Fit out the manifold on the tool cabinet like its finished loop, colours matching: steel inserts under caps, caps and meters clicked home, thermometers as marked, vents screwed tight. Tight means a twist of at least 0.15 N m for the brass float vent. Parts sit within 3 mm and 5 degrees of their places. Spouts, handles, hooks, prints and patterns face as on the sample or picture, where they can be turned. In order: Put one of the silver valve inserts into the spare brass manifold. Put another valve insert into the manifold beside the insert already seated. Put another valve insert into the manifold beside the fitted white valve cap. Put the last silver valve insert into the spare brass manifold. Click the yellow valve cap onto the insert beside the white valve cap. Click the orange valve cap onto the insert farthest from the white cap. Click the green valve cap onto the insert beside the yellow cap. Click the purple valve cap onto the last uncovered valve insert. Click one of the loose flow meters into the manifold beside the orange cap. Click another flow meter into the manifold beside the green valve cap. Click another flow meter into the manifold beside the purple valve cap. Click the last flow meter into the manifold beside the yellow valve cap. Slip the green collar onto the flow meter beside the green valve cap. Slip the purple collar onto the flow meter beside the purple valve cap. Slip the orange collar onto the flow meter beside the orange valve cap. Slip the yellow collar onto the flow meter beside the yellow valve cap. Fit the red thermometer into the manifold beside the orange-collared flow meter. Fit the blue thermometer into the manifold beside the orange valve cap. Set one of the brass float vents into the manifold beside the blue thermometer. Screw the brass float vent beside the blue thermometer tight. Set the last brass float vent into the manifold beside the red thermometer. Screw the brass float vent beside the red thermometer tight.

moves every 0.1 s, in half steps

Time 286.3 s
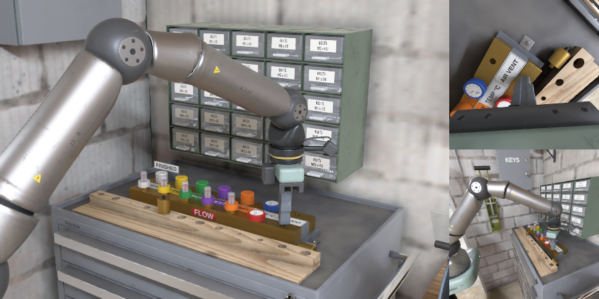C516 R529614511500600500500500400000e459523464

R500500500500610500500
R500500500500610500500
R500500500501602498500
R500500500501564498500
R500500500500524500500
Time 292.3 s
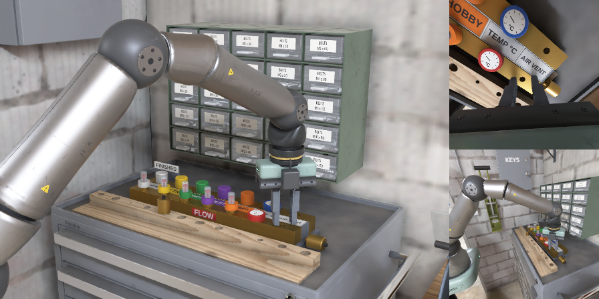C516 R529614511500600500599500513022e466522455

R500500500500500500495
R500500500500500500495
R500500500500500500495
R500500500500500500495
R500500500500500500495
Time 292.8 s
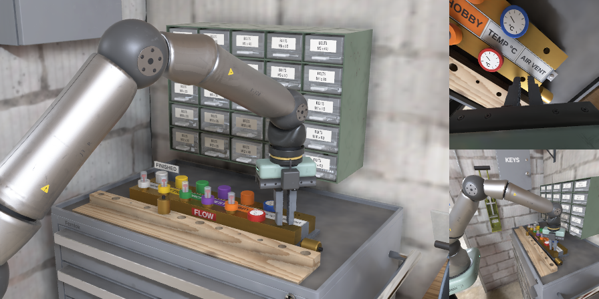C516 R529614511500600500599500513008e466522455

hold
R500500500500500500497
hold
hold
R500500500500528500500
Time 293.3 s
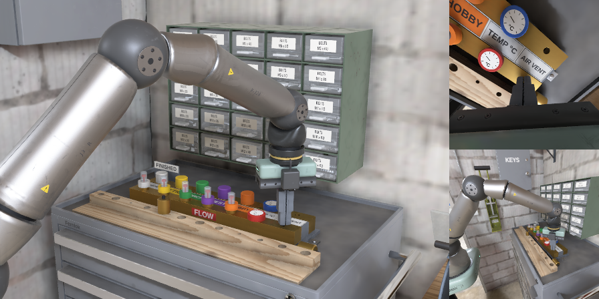C516 R529614511500600500599500510001e466522455

R500500500500574500500
R499500502500602500500
R499500502500610500500
R500500500500610500500
R500500500500610500500
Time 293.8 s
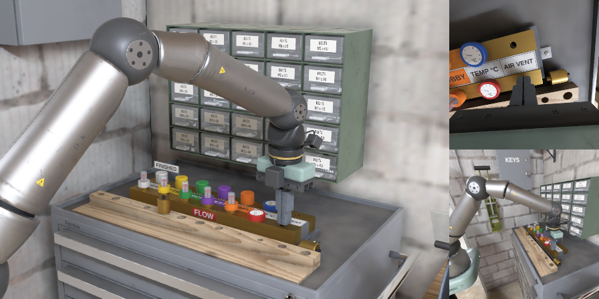C516 R529614511500600500573500431001e462522460

R500500500500582500500
R500500500500536500500
hold
hold
hold
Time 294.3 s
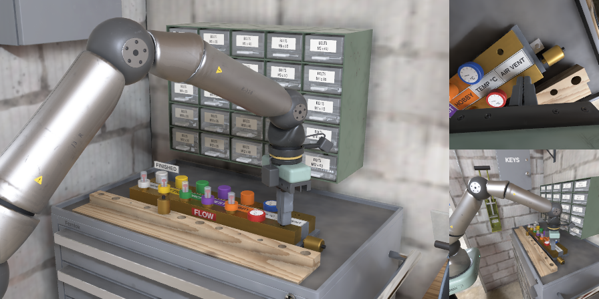C516 R529614511500600500543500410001e460522462

hold
hold
hold
hold
hold
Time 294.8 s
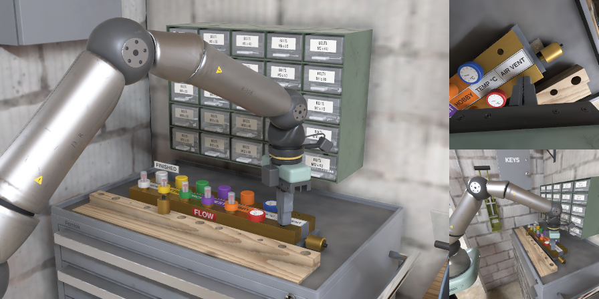C516 R529614511500600500543500410001e460522462

R500500500500546500500
R500500500500594500500
R499500502500610500500
R500500500501610498500
R500500500501610498500
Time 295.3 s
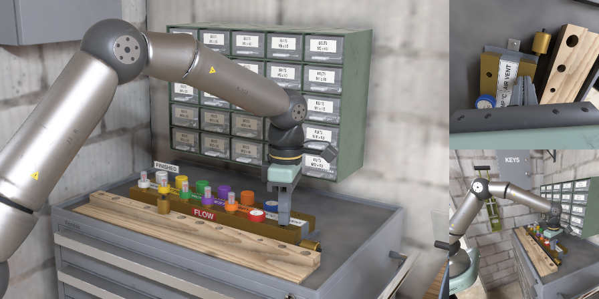C516 R529614511501600500459500409001e457523467

R500500500500602500500
R500500500500564500500
hold
hold
hold
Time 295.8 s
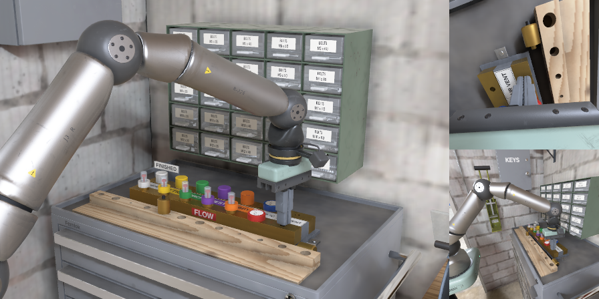C516 R529614511500600500427500431001e455524470

hold
hold
hold
hold
hold
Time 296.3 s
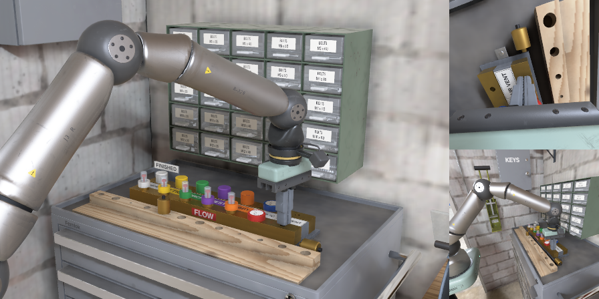C516 R529614511500600500428500431001e455524470

R500500500500542500500e499502502
R500500500500586500500
R500500500502600501500
R499500502501600498500
R500500500500602500500
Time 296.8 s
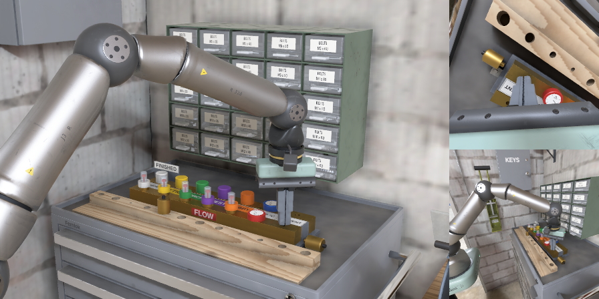C516 R529614511500600500400500504001e452525473

R500500500500594500500
R503500500500558500500
hold
hold
R500500500500500500500
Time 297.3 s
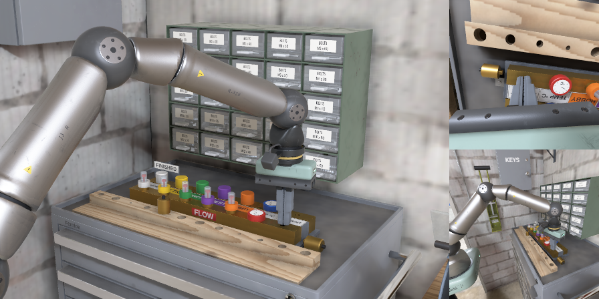C516 R529614511500600500408500538001e451526476

hold
hold
hold
hold
hold
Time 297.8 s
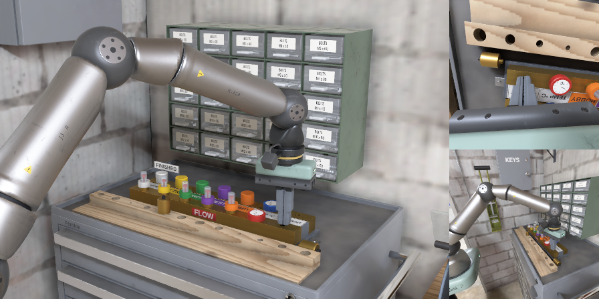C516 R529614511500600500408500538001e451526476

hold
hold
hold
hold
hold
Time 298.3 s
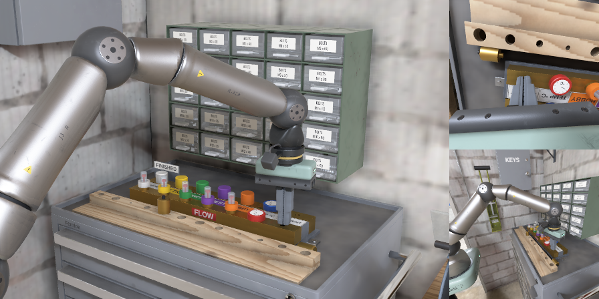C516 R529614511500600500408500538001e451526476

hold
hold
hold
hold
hold
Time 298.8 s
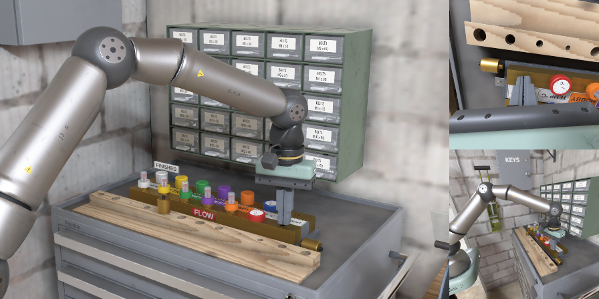C516 R529614511500600500408500538001e451526476

hold
hold
hold
hold
hold
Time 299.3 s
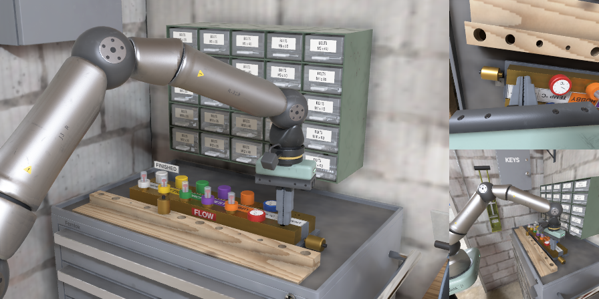C516 R529614511500600500408500538001e451526476

hold
hold
hold
hold
hold
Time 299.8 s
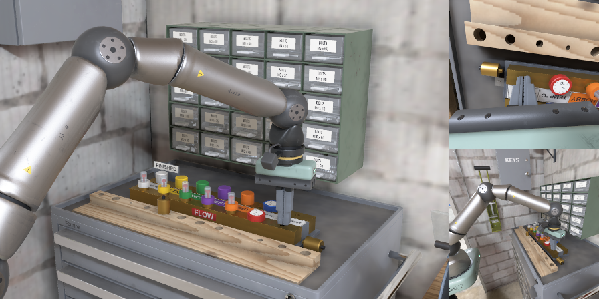C516 R529614511500600500408500538001e451526476

hold
hold
hold
hold
hold
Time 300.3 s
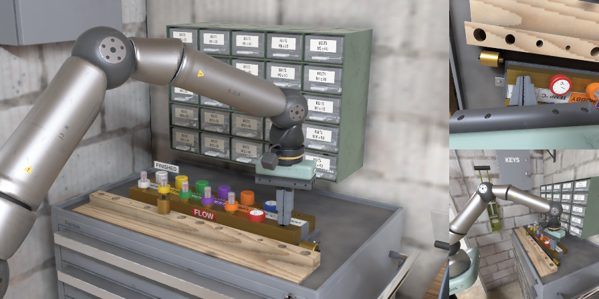C516 R529614511500600500408500538001e451526476

hold
hold
hold
hold
hold
